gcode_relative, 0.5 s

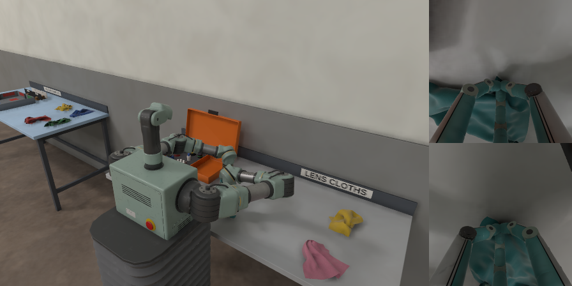R 417 -76 13, 0 0 -100, -31 95 0, 0, tips 0 -7 143, 6 2 143, -5 1 142. L 583 41 12, 0 0 -100, 82 -57 0, 0, tips 0 7 143, 5 -3 143, -6 -3 143. Base. Camera -569 -685 966, 74 52 -43, 58 -81 1

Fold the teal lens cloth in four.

T1 G91 G1 X-0.2 Y-0.3 Z20.7
T1 M100 (index) -1.0 -0.5 0.2
T1 M100 (middle) 0.7 -1.0 -0.2
T2 G91 G1 X-0.3 Y-0.1 Z20.3
T2 M100 (thumb) 0.0 10.9 7.8
T2 M100 (index) 14.8 -8.2 12.6
T2 M100 (middle) -15.1 -9.1 12.6
